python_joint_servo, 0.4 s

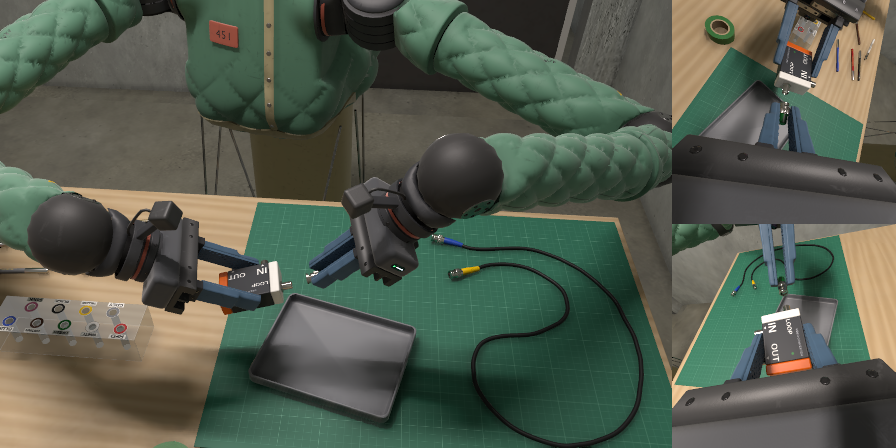R joints 83 17 -75 89 -53 60 -52, 736 244 138, -35 79 -50, 91 41 0, 49. L joints 64 68 -45 112 -67 75 -20, 709 331 158, 17 -67 -72, -89 -42 17, 13. Torso joints 460. Camera 1206 494 725, -70 -21 -68, -28 96 0
right.servo_j([1.444, 0.304, -1.316, 1.549, -0.933, 1.044, -0.914])
right.gripper.move(0.049)
left.servo_j([1.109, 1.194, -0.792, 1.960, -1.173, 1.308, -0.347])
left.gripper.move(0.013)
torso.move(0.460)

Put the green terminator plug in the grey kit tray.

right.servo_j([1.436, 0.314, -1.377, 1.645, -1.019, 0.936, -0.812])
right.gripper.move(0.039)
left.servo_j([1.084, 1.243, -0.772, 1.942, -1.132, 1.318, -0.408])
left.gripper.move(0.000)
